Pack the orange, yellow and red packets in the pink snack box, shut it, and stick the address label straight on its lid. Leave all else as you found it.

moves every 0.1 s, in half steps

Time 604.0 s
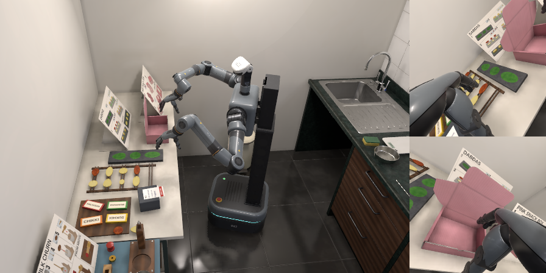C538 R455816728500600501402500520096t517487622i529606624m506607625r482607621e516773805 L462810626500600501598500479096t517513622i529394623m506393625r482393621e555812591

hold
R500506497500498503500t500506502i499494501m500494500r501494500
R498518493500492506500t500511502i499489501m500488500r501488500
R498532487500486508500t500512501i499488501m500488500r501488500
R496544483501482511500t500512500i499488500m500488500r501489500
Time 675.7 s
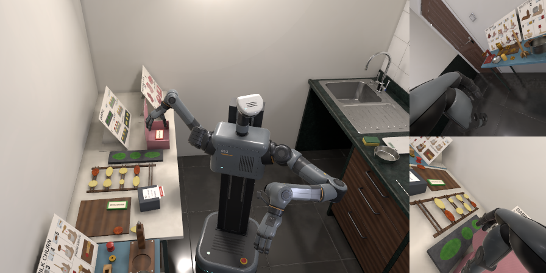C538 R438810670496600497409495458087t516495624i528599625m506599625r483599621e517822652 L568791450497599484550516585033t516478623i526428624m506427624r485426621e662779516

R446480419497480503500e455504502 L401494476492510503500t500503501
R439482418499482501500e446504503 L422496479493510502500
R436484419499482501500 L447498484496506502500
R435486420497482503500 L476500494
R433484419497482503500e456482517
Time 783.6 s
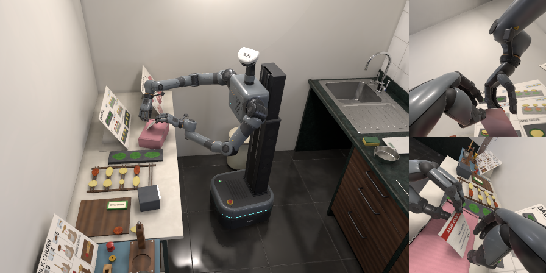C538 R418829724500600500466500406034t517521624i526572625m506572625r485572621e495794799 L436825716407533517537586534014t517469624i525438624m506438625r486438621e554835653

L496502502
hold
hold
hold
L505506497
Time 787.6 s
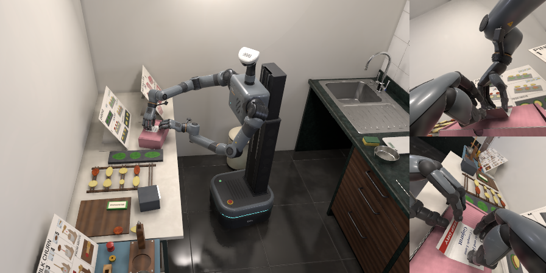C538 R423843718499600500466500406034t517521624i526572625m506572624r485572621e497801799 L441838715413546517549582532014t517468624i525438624m506438625r486438621e560838653

L501502499
L505500497
Rm500501501 L510500498
L513500498
L514500496
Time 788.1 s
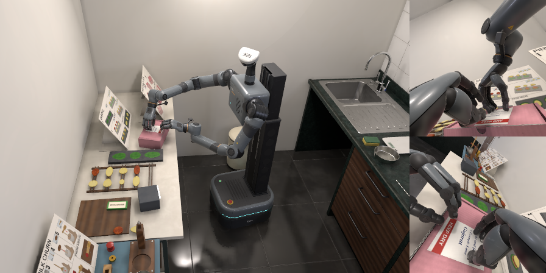C538 R423843718499600500466500406034t517521624i526572625m506572624r485572621e497801799 L444838714413546517549582532014t517468624i525438624m506438625r486438621e562839652

L517496496
Rt500502500 L524494492
L533488484
L538476470499500499500
Rt500503500 L537466455496502499500
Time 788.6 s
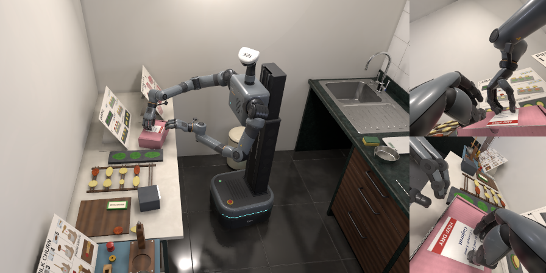C538 R423843718499600500466499406034t517521624i526572625m506572624r485572621e497801799 L454833709413546517549581531014t517468624i525438624m506438625r486438621e570841648

L529462440490506496500e538494443
L520460427484508494500e533484430
Rm500501501 L511458416478510491500e528474421
L508462416477514490500e521462414
Rt500503499 L505468432481512491500e511458424
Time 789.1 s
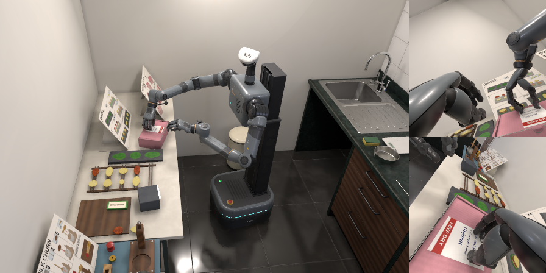C538 R423843718499600500466499406034t517521624i526572625m506572624r485572621e497801799 L459824690418554516556582513014t517468624i525438624m506438625r486438621e579836628

L502478453487508494500e506466446
Rm500502501 L499490477491504498500e501480472
R500520503
L496502499
Rt500501500
hold
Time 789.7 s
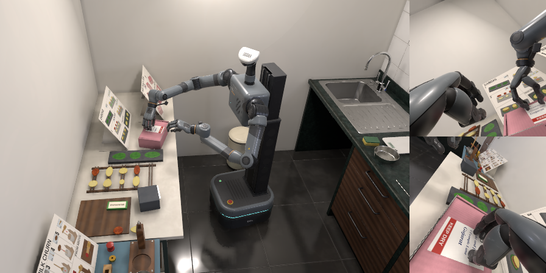C538 R423844718499600499466499406032t517523623i526572625m506572624r485572621e497801799 L459821684420557516559581506014t517468624i525438624m506438625r486438621e580831620

hold
L496504499
Rt500500501 L493506499
Rm500503502 L493504499
hold
Rt500499500
Rt500499500
R500516503
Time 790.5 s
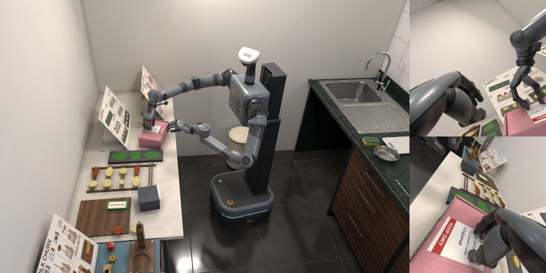C538 R423843718499600500466499406033t517522623i526572625m506571625r485572621e497801799 L459821683420557515559581506014t517468624i525438624m506438625r486438621e579831621

R501504501t500499500m500504501
R493496502
R473494503m500504501
R462498503
R472508502m500498499
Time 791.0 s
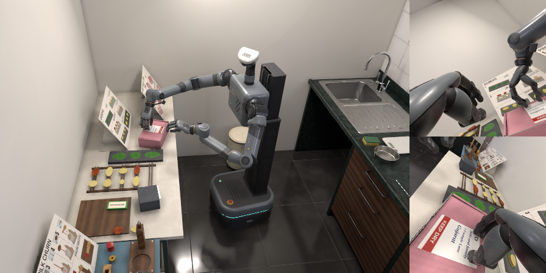C538 R418843719500600500466500406036t517522624i526572625m506575626r485572621e495800795 L458821683420557515559581506014t517468624i525438624m506438625r486438621e579831621

R487516502m500497499
R496520504500500500500
R499524504m500498500
hold
R497520503i500499500
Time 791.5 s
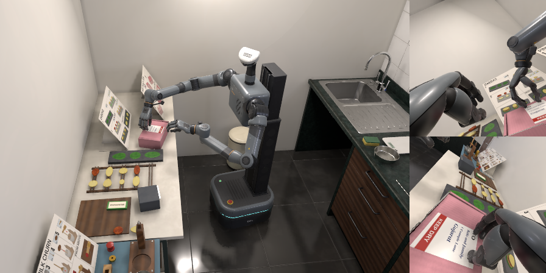C538 R417843718499600499466499406034t517521623i526572625m506572624r485572621e495800794 L459821683419557515559581506014t517468624i525438624m506438625r486438621e579831621

R497506503
R509496502
R535492497
R558490490
R562496491m500501500
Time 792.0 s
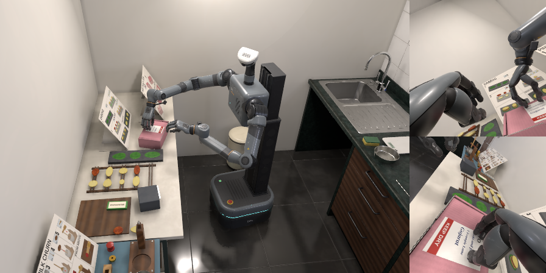C538 R423842718500600500466500406033t517521623i526571625m506571624r485572621e497801799 L458821683420558516559581506014t517468624i525438624m506438625r486438621e579831621

R551506492
R531516493
R514520496
R506518500
R504522501i500501500
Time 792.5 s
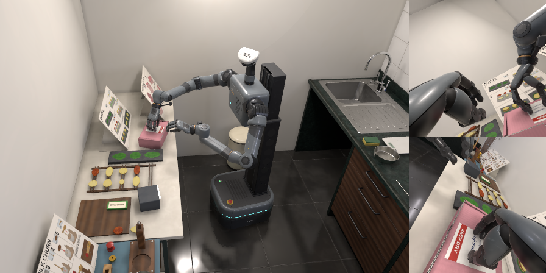C538 R431844716499600500466499406034t516521623i526571625m506572624r485572621e500803803 L459821683420557515559581506014t517468624i525438624m506438625r486438621e579831621

hold
R501518501
R501504501
R510494498t502500501m500500501
R531494495m500500501
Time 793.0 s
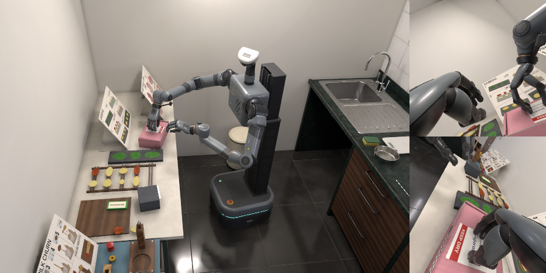C538 R432844716500600500466500406034t517521624i526572625m506572624r485572621e500803803 L458821683420558515559581506014t517468624i525438624m506438625r486438621e579831621

R542498492t501500500
R532508494t499500500
R515516498
R503518500
R501522501m500501500
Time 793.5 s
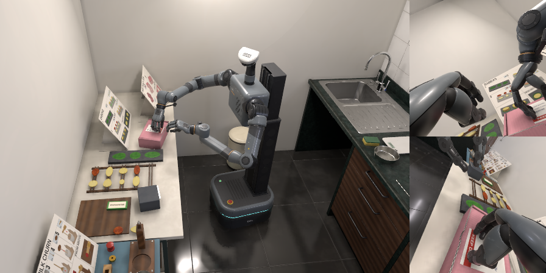C538 R438844715499600499466499406034t517521624i526572625m506571625r485572621e503804806 L459821683420557515559581506014t517468624i525438624m506438625r486438621e579831621

hold
hold
Rt501500500
hold
R501516501t501496499i500505500m500506500r500504500 L497500497t500504500i500496500m500496500r500496500
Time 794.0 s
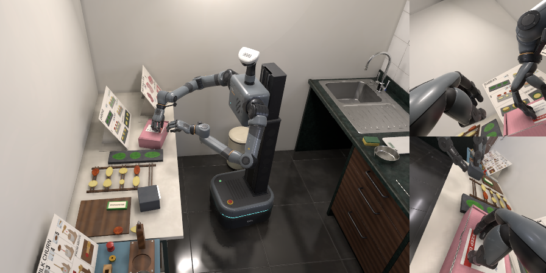C538 R438844715499600500466500406034t516521624i526572625m506572624r485572621e503804806 L459821683420557515559581506014t517468624i525438624m506438625r486438621e579831621

R501502501t501489500i501512500m500513501r499510500 L498496493t500510500i501490500m500490500r499490500
R503482503t501485500i501515500m500516501r499511500e498486509 L501492484t500515500i501486500m500485500r499489500
R505456507t500490500m500515500 L504486474t500517500i502483500m500483500r499488500
R512438514t500497500i500502500m500503500 L508480470t500513500m500488500r499487500
R523430526i500498500m500497500 L508478467m500493500
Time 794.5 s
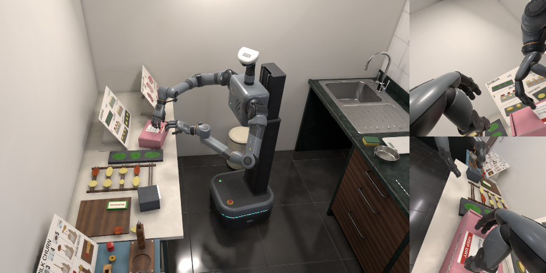C538 R440836717500600500466500406062t517508623i527586625m506589624r484584621e503800809 L459818678420558516559581506051t517487624i527419624m506419625r485422621e581829617

R527430535m500495500 L507480471
R529430539t500501500 L503486479
R529436537i500499500 L502492486
R523448529
R515466519
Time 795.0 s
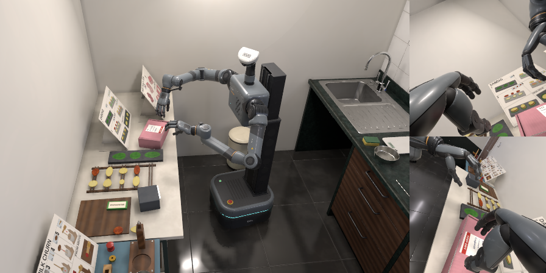C538 R448818727499600500466500406058t517509623i527584625m506584624r484584621e507792818 L461815673420557516559581506057t517490624i527417624m506416625r484417621e584826614

R506486508
R500498503
hold
hold
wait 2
L503498500
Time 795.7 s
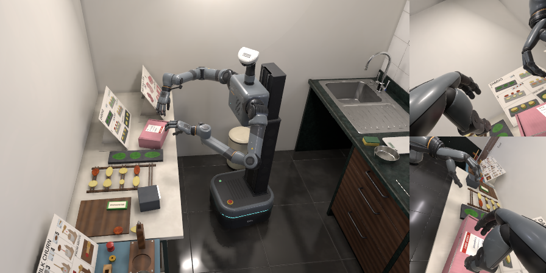C538 R448817727500600500466500406058t517510623i527584625m506584624r484584621e508791819 L461815673420557515559581506057t517490624i527417624m506416625r484417621e584826614

L504496501
hold
hold
hold
hold
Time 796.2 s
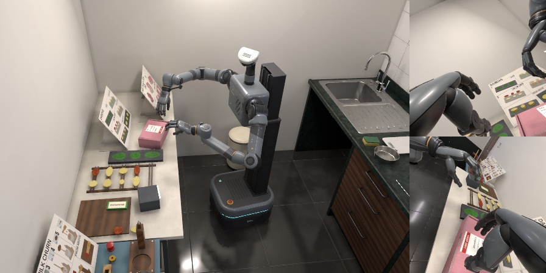C538 R448817727500600500466500406058t517510623i527584625m506584624r484584621e508791819 L461815673420558515559581506057t517490624i527417624m506416625r484417621e584826614

hold
hold
hold
hold
hold
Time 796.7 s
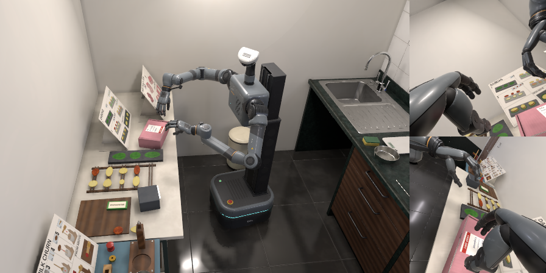C538 R448817727500600500466500406058t517510623i527584625m506584624r484584621e508791819 L461815673420557515559581506057t517490624i527417624m506416625r484417621e584826614

done
